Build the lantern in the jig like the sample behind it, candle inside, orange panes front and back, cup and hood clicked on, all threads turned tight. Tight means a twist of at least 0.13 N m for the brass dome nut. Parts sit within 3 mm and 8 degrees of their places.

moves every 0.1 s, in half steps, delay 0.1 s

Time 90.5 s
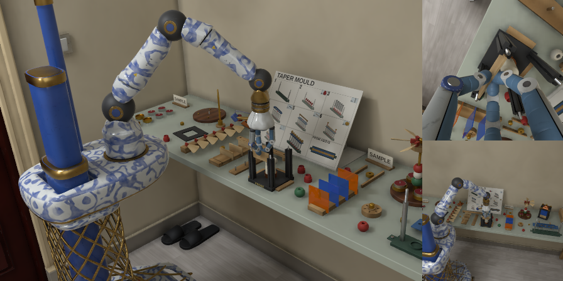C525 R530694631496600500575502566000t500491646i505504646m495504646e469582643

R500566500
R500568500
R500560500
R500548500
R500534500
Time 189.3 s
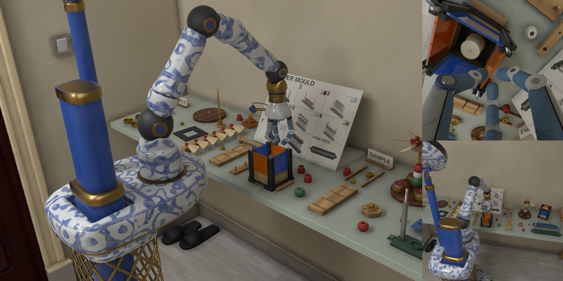C525 R548686645500600496576502565015t500485646i513508646m487508647e491574618

R499464499
R500482500
hold
R500498500
hold
hold
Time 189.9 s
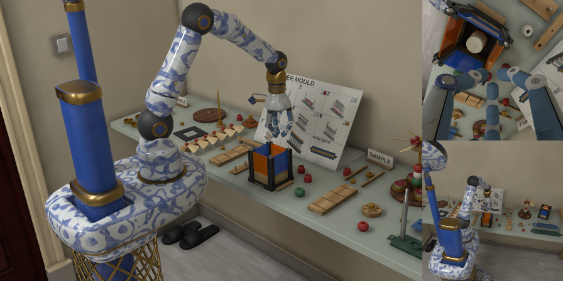C525 R548682645500600496576503565015t500485646i513508646m487508647e488573617

hold
Rt500497501i503502501m497502501
Rt500481506i516510506m483510506
Rt500460506i537522506m463521506
Rt500447501i549528500m451528500
Rt500454495i542524495m458524495
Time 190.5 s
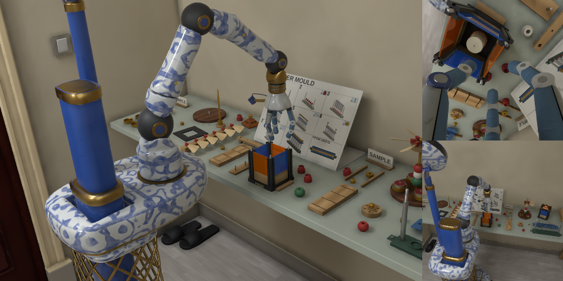C525 R548682645500600496576503565089t500447653i545526653m455526653e488573617

Rt500471493m474515493
Rt500487496
hold
hold
R491502511500490500500t500502500i500500499m501500500
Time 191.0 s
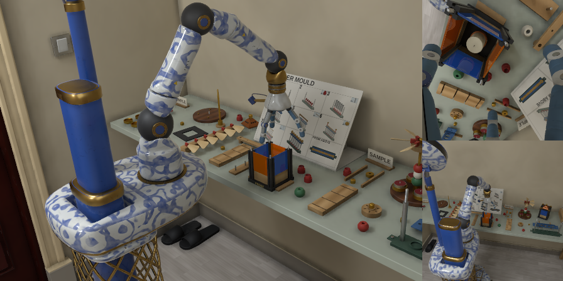C525 R548682645500600496576503565142t500418647i570541647m429541647e488573617

R479504521500476500500t500513500i495497499m506497500
R465504536501460501500i490494500m510494500
R452506548500444503500t500510500i490494500m510494500
R437508564500424503500t500506500i490494500m509494500
R425510575501410504500t500505500i491495500m509494500
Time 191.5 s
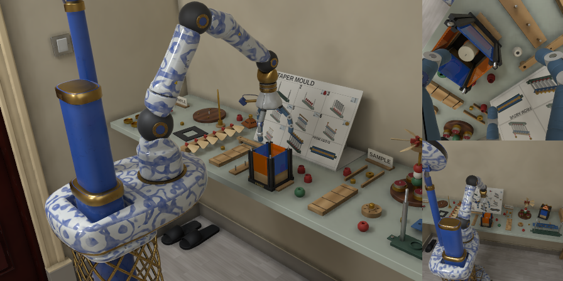C525 R537683656500600496541503591120t500432647i559534647m441534647e486572619

R416512583501402504500t500505500i491495500m510494500
R416512586503400503500t500505500i490495500m510495500e501504516
R413512588503398503500t500506500i491495500m510495500
R413510586501398504500t500507500i490494500m510495500
R413512586501398504500t500508500i490494499m510494499
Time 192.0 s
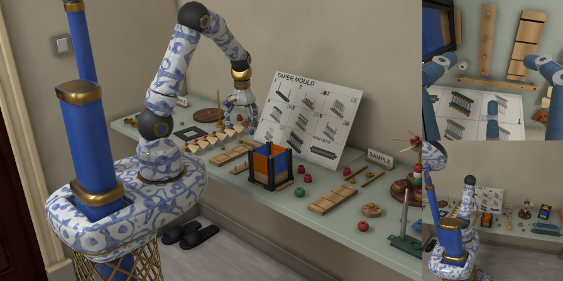C525 R515686679500600497451503587092t500441647i545526647m456526647e486574625

R414512587503398503500t500508499i490494495m510494494
R414512587503396503500t500509499i490494490m510494490
R413512588503396503500t500508499i489494487m510494487
R413512586503398503500t500510496i496498494m504498494
R413512586504398502500t500512492i497498495m503498495
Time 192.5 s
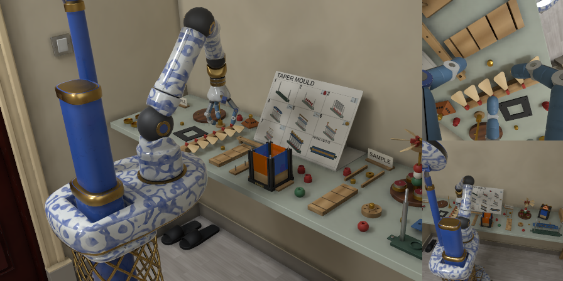C525 R493690703499600498401500510059t500455645i529517635m471517635e489581638

R413512586503398500500t500512489
R413512586503398500500t500510493i497498498m503498498
R414512587503398500500t500508499i491495495m509495496
R417514584504400502500t500499500i500500499m501500500
R422520578504408502500t500500497i501501500m499501500
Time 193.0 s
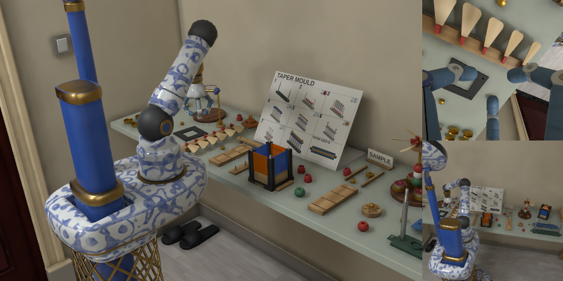C525 R471693727500600499433499425040t500469637i523513631m477513631e489596656

R434528567503420500500t500498497i504502502m496502502
R449548551503438500500t500500498
R467570535503458500500t500500499
R483582517503478500500t500501499
R494582505501492499500
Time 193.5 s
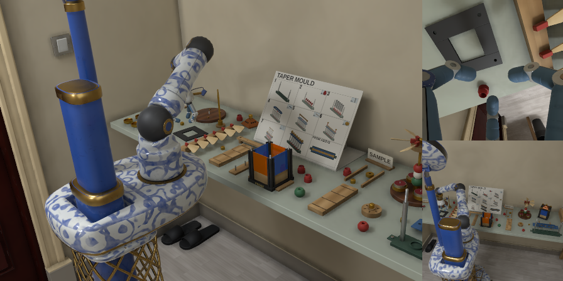C525 R459707739499600500478499402046t500468633i527515632m473515633e485612670

R500564500
R503542500
R503520500
hold
hold
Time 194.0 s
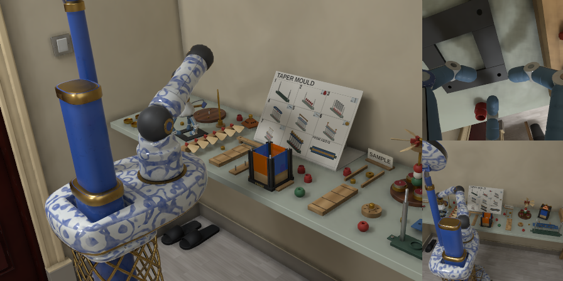C525 R459717739500600500478500402046t500469633i527515632m473515633e484617672

hold
hold
R499500499e484486501
Re463470504
Re450464504
Re446466503
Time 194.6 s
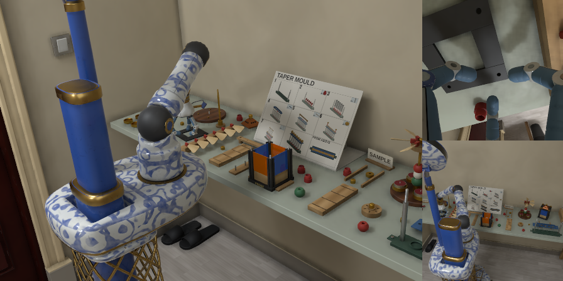C525 R459718739500600500478500402046t500469633i527515632m473515633e478612673

Re445472504
R500498500e445476504
R500498500500498500500e446480503
Re463488501
R500498500
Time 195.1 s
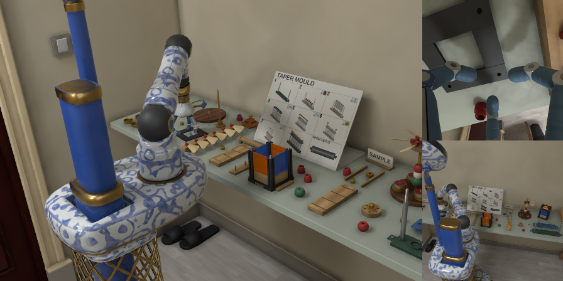C525 R459717739499600500479500402046t500469633i527515632m473515633e465607674

hold
hold
R500502500
R500510497
R502518496500498500500
R502526496
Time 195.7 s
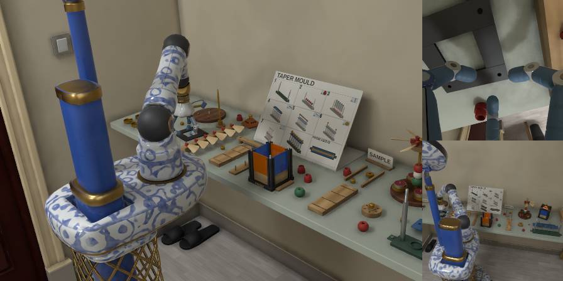C525 R459719739500600500479500402046t500469633i527515632m473515633e465608674

R503528497500498500500
R501524499
R500516500
R500508500
hold
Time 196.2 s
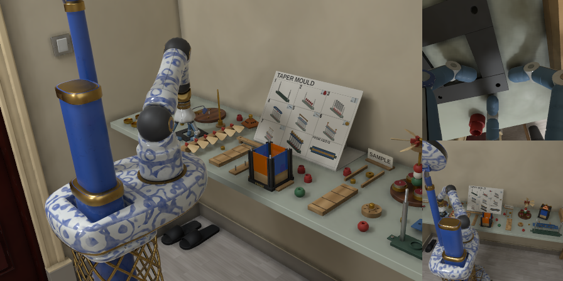C525 R459725739499600500480500402046t500469633i527515632m473515633e465611676

Rt500502500i498499500m503498500
Rt500504500i496498500m504497500
Ri496498500m504497500
Rt500504500i496498500m504498500
Rt500505500i496498500m504498500
Rt500505500i496498500m500501500
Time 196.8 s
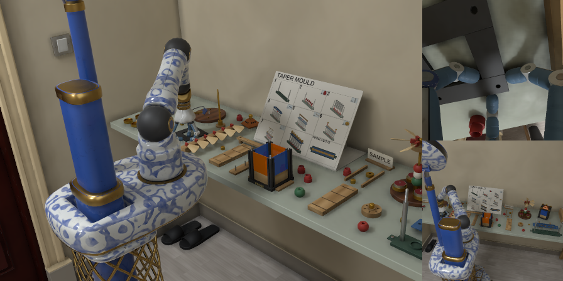C525 R459725739499600500480500402037t500473633i523513632m478513633e465611676

Rt500500499i499500499m501500499
Rt500502498i495497497m506497497
Rt500506496i491494494m511493494
Rt500507496i490494494
Rt500506497i492495496m508495496
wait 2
R500494500
R500486500
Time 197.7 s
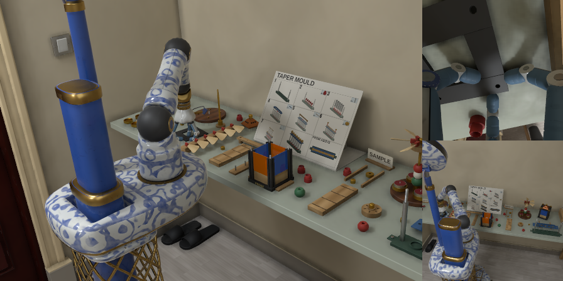C525 R459725739500600500480500402035t500474633i522513632m478513632e465611676

R500478500
R500472500
R500458500m509495495
R500438500t500508495i491495495m510494495
R499414499t500509494i489494494m511493494
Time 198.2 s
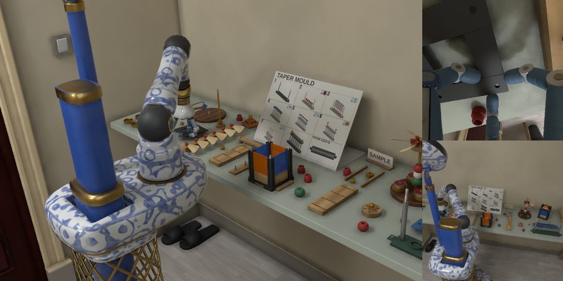C525 R459717739500600500480500402035t500474633i522512632m479512632e466605673

R502398496m511493493
R511396485500506500500
R520406471500512500500e500438452
R533424452500520500500e502436445
R546446432500528500500e508436437
